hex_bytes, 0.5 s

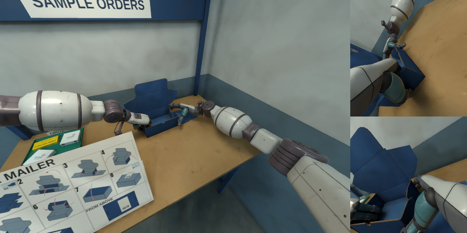R -20 528 626, -81 46 -36, -41 0 91, 119, tips 20 -37 135, 30 154 135, 6 153 138. L -205 542 524, -14 94 31, -91 0 -40, 3, tips 22 -48 152, 29 -72 153, 6 -71 152. Base. Head 3 40. Camera 568, 0 64 77, 100 0 0

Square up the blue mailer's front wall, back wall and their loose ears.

6C97E64EA8008008000008037DF7ED8008108088008167F2800800800800800800FFF800800800800800800800800800800800800800800
